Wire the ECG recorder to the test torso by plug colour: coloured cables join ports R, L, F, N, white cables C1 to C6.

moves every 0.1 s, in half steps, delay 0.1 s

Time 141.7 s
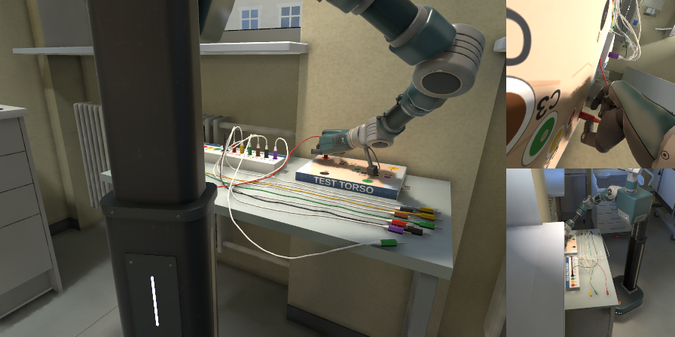C519 R562570501500546589400504498010t517529607i518564608m507543571r490541562l478539556e587495394

R503454427478482486500m500500502r500500502l500500502
R508454413469476481500r500500502
R516466397461472475500l500500502
R523480381456470472500r500499501
R528494368453466472500l501500501
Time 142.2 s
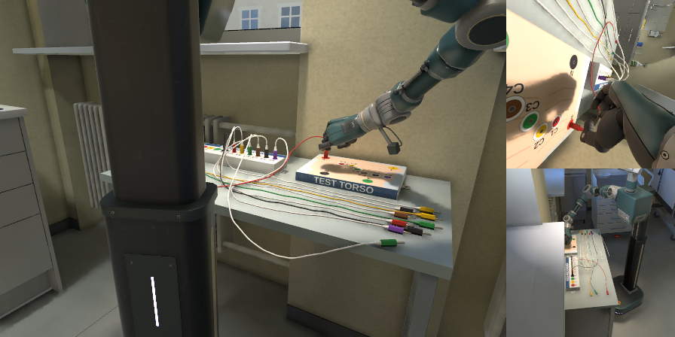C519 R564561480495566575404516478009t517530606i518565608m506543574r490541565l478539559e596470388

R532504363452466471500
R531512360450466470500
R531512360450466470500
R531512360450464470500
R531512360450464470500
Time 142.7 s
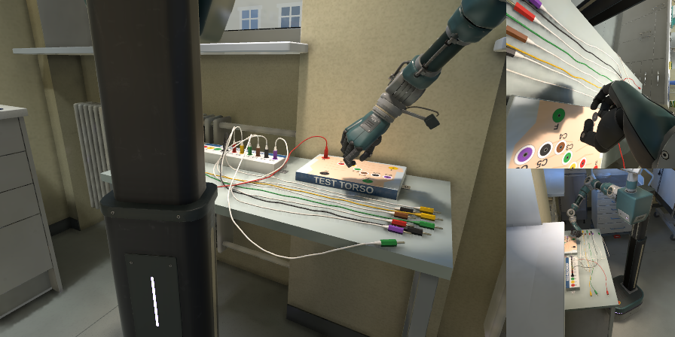C519 R572563445498591541420523444009t517530606i518565608m506543574r490540566l479539559e598458382

R530514359450466470500
R528516361450466470500
R527520369453468472500
R523524381458470473500m500500501
R518532403464476478500
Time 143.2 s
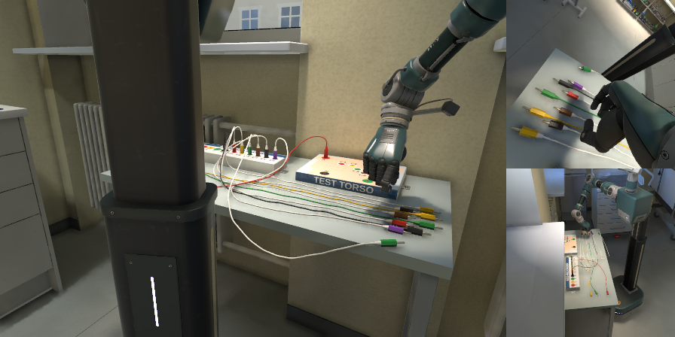C519 R580568410515599503445511417009t517530606i518565608m506543574r490540566l479539559e598457381

R513538424472480484500
R509540449481486488500
R505538466489492492500
R503528482494496495500
R500518490495498496500
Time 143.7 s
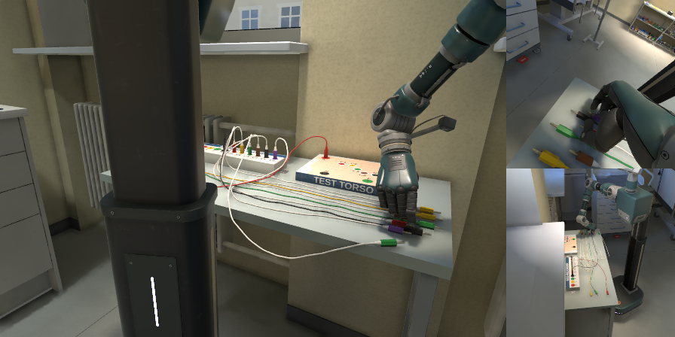C519 R584577394527596488457501410009t517530606i518565608m506543574r490540566l479539559e597466383

hold
R497502498
hold
hold
R502504497500488500500
R508508493500476500500
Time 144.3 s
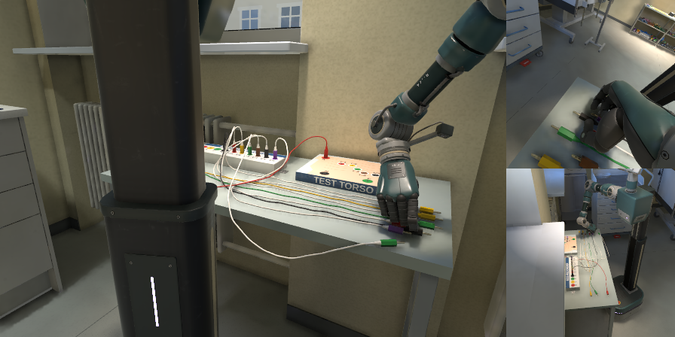C519 R584578393528595487458500409009t517530606i518565608m506543574r490540566l479539559e597468383

R510512493500466500500
R512512494500464500500
R509512494500472500500
R505512496500484500500
R498512499
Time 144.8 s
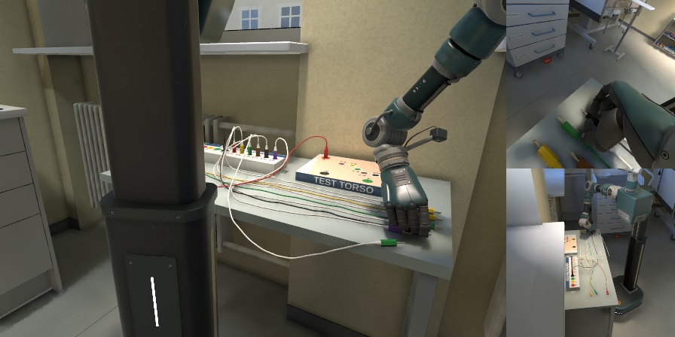C519 R587581392530595494482500402009t517530606i518565608m506543574r490540566l479539559e596470384

R493510502501498498500
R488506503
R486504505
R488502506t500499501
R488500506
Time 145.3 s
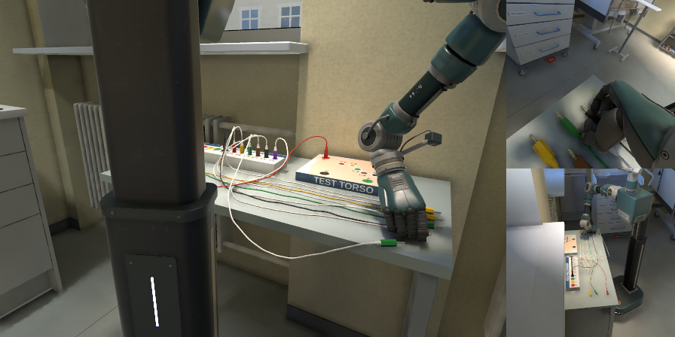C519 R585583393531595495484500401009t518530606i518565608m506543574r490540566l479539559e596472384

R492500504
hold
hold
R497500500t499502500i500497500
Rt499505500i500495500
hold
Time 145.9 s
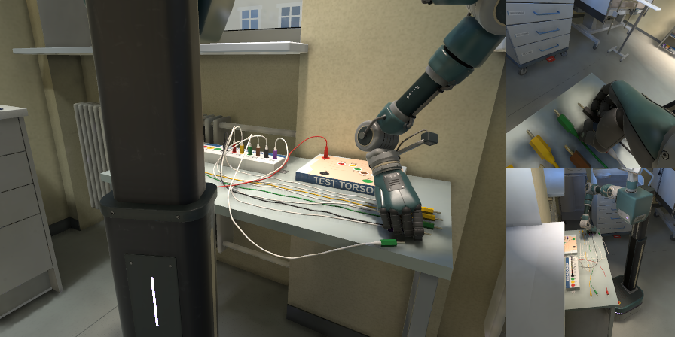C519 R584583394531595495484500401007t518531606i518563608m507543574r490540566l479539559e596473385

Ri501495500
Rt500500499i500497499
Rt501507496i502491495m500500498r500500498l500500498
Rt502514492i503486491m500500497r500500497
Rt502515492m500500497r500500497l501500497
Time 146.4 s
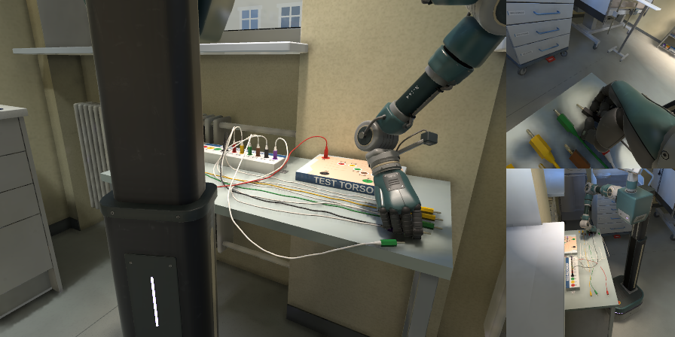C519 R584583394530595495484500401001t518534605i519558607m507543573r490540565l479539558e596473385

Rt501510495i502490495m500500497r500500497
Rt501511495i502490496m500500497r500500497l501501498
Rt501513494i502488495m500500497r500500497l500500498
Rt501515492i502487493m500500497r500500497l500500498
Rt502516490i502485491m500500497l500500498
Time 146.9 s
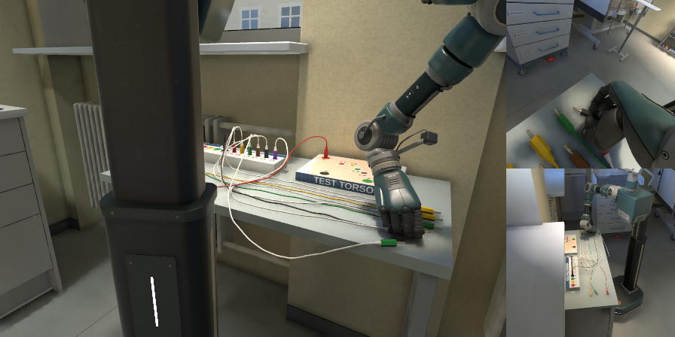C519 R584583394530595495484500401000t518535606i520557607m507543568r491540560l479540554e596473384

Rt502517489i503484490m500500497r500501498l500501498
Rm500500497l500501498
Rm500501498r499501498
hold
R497496500
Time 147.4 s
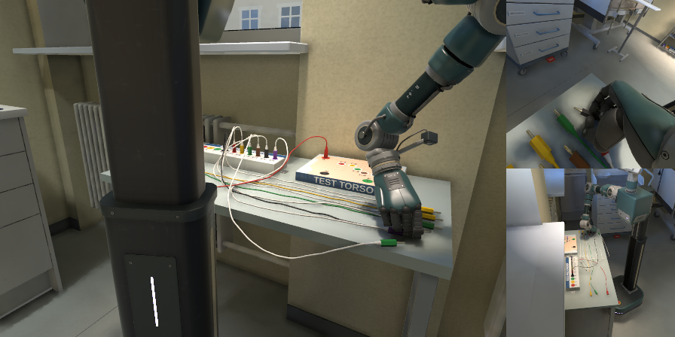C519 R584583394530595495484500401000t518535606i519557607m507544564r490541557l479541552e596473384

R496488502502500501500m500501499r500502499l500501499
R493476510504504505500
R488466516506512509500t501512493i502487492m500501499
R484458528513524520500t501508496i502491495m500501499r500501499
R480456540518534529500t501506497i500493496
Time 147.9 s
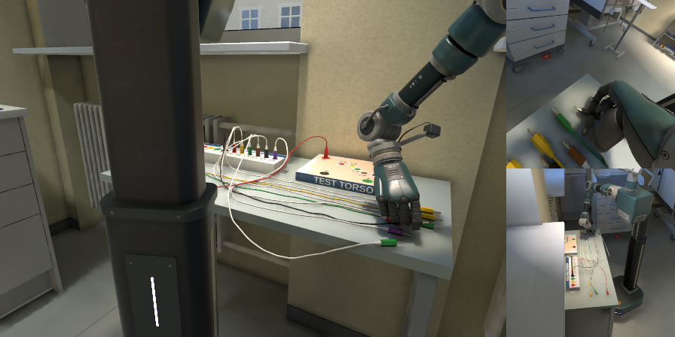C519 R582577397523597497476503403001t518536606i522557608m507545562r490543556l478542551e597466383

R477456553526546538500t501507496i498492495
R473462562530554546500t501509495i500490494
R473464568535560549500t501511494i502489493m500499500
R471466571537562551500t502513493i503487492
R469468574540560550500t501515492i502485491
